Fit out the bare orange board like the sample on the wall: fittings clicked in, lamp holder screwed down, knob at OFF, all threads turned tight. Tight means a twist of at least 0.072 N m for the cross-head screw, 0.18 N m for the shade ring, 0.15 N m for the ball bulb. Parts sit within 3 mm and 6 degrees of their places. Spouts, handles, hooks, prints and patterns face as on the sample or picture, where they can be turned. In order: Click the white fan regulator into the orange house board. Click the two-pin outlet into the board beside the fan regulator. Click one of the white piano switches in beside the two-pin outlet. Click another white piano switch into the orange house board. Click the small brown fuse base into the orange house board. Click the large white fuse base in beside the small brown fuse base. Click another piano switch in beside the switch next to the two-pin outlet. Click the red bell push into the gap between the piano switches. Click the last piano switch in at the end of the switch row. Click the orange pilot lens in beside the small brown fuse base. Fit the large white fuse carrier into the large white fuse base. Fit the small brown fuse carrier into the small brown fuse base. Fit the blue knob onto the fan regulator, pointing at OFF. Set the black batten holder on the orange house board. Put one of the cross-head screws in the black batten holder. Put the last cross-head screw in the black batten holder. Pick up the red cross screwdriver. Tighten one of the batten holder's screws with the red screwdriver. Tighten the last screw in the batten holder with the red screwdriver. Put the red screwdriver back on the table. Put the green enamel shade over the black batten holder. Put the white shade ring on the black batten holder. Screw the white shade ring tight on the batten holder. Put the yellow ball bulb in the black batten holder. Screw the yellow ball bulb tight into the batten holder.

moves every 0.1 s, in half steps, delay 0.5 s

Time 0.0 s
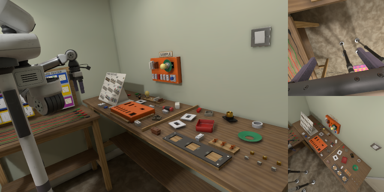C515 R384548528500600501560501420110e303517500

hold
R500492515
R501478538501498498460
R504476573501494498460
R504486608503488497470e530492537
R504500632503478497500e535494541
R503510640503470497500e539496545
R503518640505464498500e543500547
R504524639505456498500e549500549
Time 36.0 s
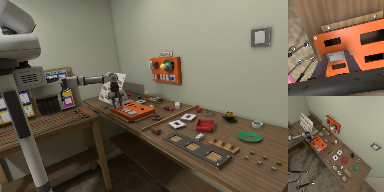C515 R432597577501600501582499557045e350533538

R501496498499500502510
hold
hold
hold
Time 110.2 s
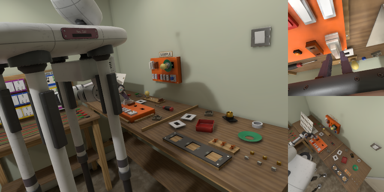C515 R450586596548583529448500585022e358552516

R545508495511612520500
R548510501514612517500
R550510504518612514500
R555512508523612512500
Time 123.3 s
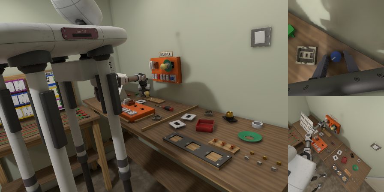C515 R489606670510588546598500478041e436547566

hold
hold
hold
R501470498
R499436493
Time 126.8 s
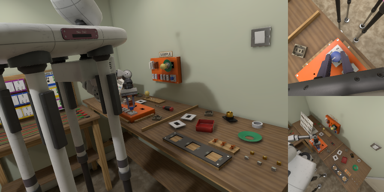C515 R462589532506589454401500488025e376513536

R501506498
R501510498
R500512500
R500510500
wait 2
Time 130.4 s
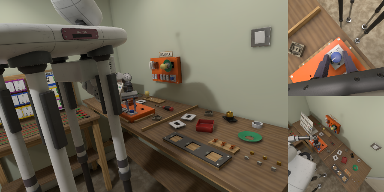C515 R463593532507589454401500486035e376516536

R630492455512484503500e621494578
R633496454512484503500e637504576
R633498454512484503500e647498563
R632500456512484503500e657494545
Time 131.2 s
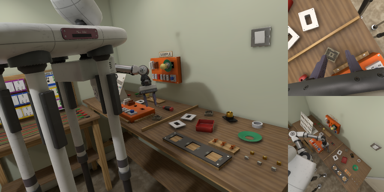C515 R500584519510594467404500471048e403513555

R633502459514488504500e654484461
R632502461514488504500
R632504461513490505500
R632504461511492505500
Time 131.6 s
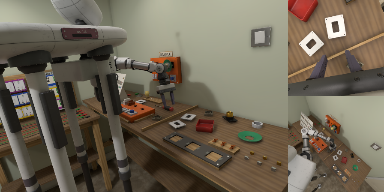C515 R532584508510597477408500460048e446511561

R632506461511492505500
R632506461513492505500
R631508462513492505500
R628512465513492505500
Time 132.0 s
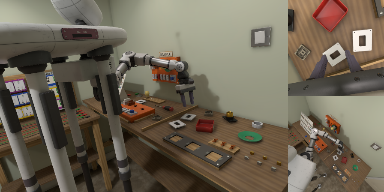C515 R556584500508599485411501454048e470509554

R617518470511494505500
R585522480508496501500
R549522493506498501500
R521516502
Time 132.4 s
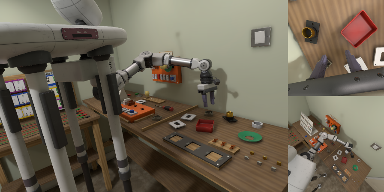C515 R583585491504600493414500449048e498512538

R507510503
R503504503
hold
hold
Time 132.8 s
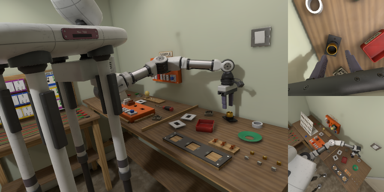C515 R604588485501600499416500445048e517521515

R501514503
R503528503
R501542503
R502544501
R500538500
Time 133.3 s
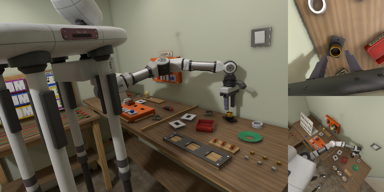C515 R606590485501600500416501445048e519524512

R500524500
R500512500
hold
R500500500
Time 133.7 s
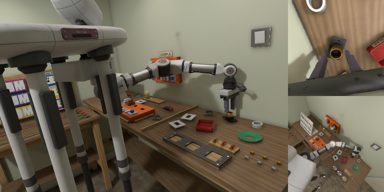C515 R606595486501600500416501445048e520526512

R500500500500500500473
hold
hold
hold
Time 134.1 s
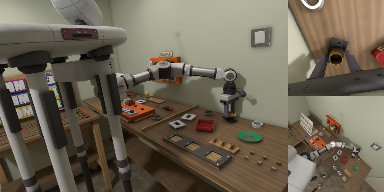C515 R606601486501600500416501445048e520529512

hold
hold
hold
hold
R497470501
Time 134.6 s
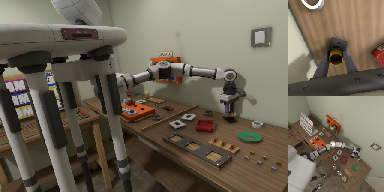C515 R606601486501600500416501445034e520529512

R492438503
R469412513
R438406523
R407426541500498500500
R385454551499496502500
R375480560499496502500e401458599
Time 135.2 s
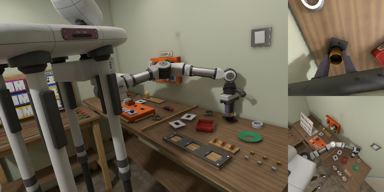C515 R606597486501600500416501445033e519526513

R374490561499494502500e395484599
R373498563499492502500e390500594
R374500566499490502500e387510587
R376502567499490502500e380504573
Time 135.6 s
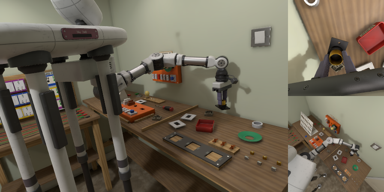C515 R594581490502600501416502445033e510514524

R378504567499488502500
R377506569499486502500
R377506569499484502500e364498538
R375508569499484502500e361528536
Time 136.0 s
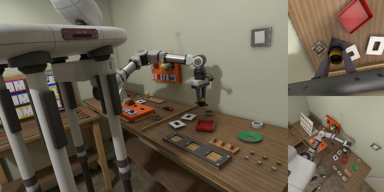C515 R565579505501600501419502441033e482509548

R377508569500482500500e355532525
R379508570500480500500e352518506
R379508570499478502500e352508489
R378510567499476502500e354508475
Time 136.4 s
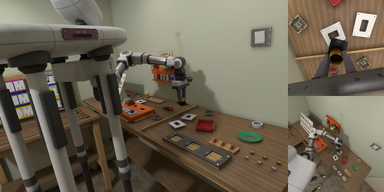C515 R542580517501600501424501435033e462507556

R380512568499476502500e359510464
R383516565500476500500e370512453
R394520559500476500500e384514451
R426524540502482501500e426514464
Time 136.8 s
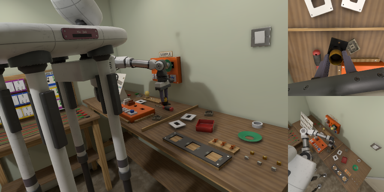C515 R516581532501600501434502425033e431512561

R458526521501490503500
R483520508
R497510503
hold
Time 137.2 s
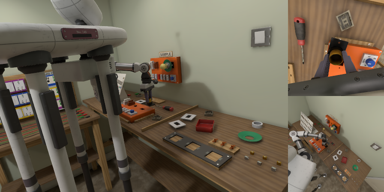C515 R488585548501600501450501414033e395515551

hold
hold
R500502500
R500506500
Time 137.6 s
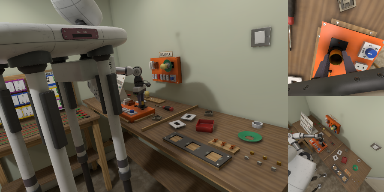C515 R479589552500600501455501410033e391517549

R502510501
R502512501
R500508500
hold
hold
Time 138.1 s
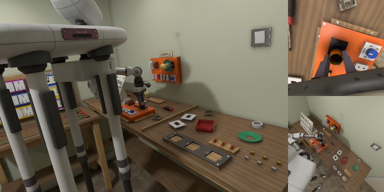C515 R480589552499600501455501411033e391517549

hold
R499504502
R499508502
R500506500
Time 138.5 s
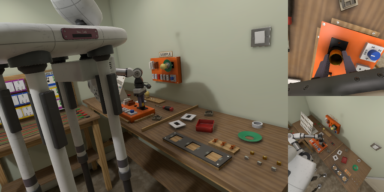C515 R480592552500600501455501411033e391518550

hold
hold
R500502500500500500510
R500502500500500500509
hold
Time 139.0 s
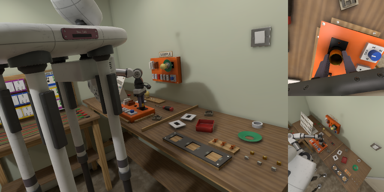C515 R480593552500600501455501411033e391518550

hold
hold
hold
hold
hold
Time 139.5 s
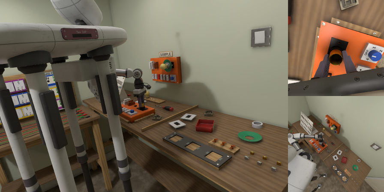C515 R480593552500600501455501411041e391518550

R500476500500498500500
R501454509500496500479
R503456545500480496500
R507476586497464492500
R511502611496456490500
R516522620498456490500
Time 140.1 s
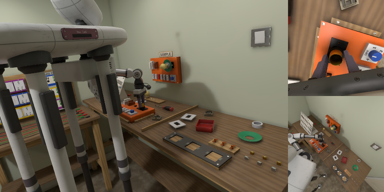C515 R480593552500600501455501411042e391518550

R520532622500458489500e524536525
R525532624500460489500e531544530
R534530623500462489500
R541526622502466490500
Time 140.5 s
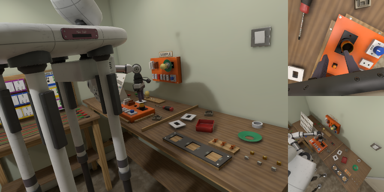C515 R481585568505600499476501403028e391517549

R549520619504468491500
R558514614504470491500
R563506603504474491500
R562500589504480491500
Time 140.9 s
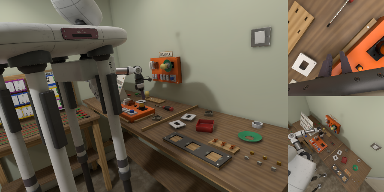C515 R486591593512599500506500400021e397525555

R548498562505486493500
R531498535
R515502515503498499500
hold
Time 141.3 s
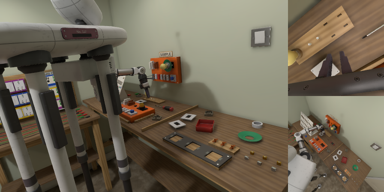C515 R495594615518598504525500403021e408529561

R502504501
hold
hold
hold
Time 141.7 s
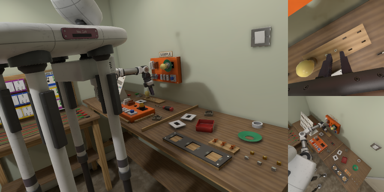C515 R504593626521597508533500406021e421532565

R500512500
R500526500500498500500
R500540500
R500544500
R498536499
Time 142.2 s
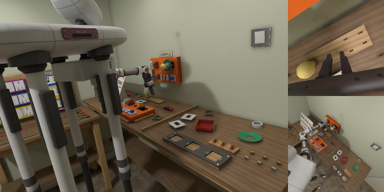C515 R504594626521597508533501406021e422532565

R500522500
R500510500
R500504500
hold
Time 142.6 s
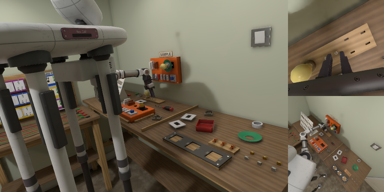C515 R504600627521597508534501406021e422535565

R500500500500500500479
hold
hold
hold
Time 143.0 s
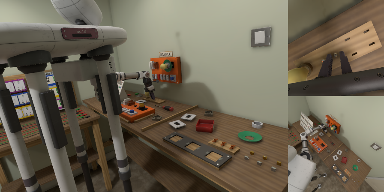C515 R504604627521597508534501406021e422537565

hold
hold
hold
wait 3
R498472499
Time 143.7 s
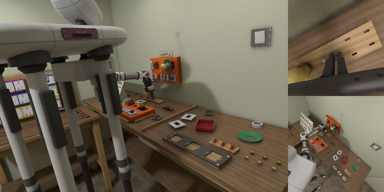C515 R504604627521597508534501406008e422537565

R494444493500502500500
R480428461500510500500
R463430423500522500500
R456442394500546500500e414476472
R460460379498572499500e419490470
R470476381497592501500e440504477
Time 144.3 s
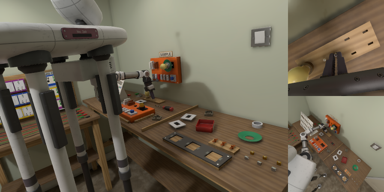C515 R504601626521597509534501406008e422536565

R476482388497602501500
R482486399497608501500
R484488410497610501500
R486490420499610502500
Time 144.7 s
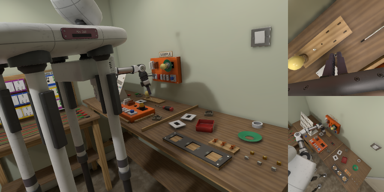C515 R497588609522597504510502401008e409528561

R488490427500610500500
R490492433498608499500e516514509
R489492439498608499500e521516511
R489494443499610502500
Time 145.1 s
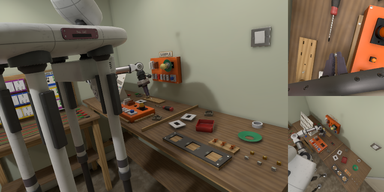C515 R492584587518598488440501420008e399529557

R490492448500610500500e524472506
R491494450500608500500e521458502
R491494455500608500500e522446499
R492494457500608500500e522456499
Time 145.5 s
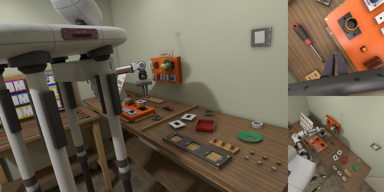C515 R489582570501598478400501496008e402532559

R493496460500608500500e518452494
R494496463500608500500
R494498463499608502500
R495504465497608501500
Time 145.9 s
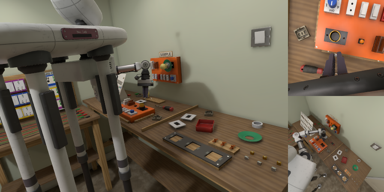C515 R488581561487598483421500562008e406528559

R494512467497608501500
R492530473498604499500
R492548479500598500500
R494552489500574500500
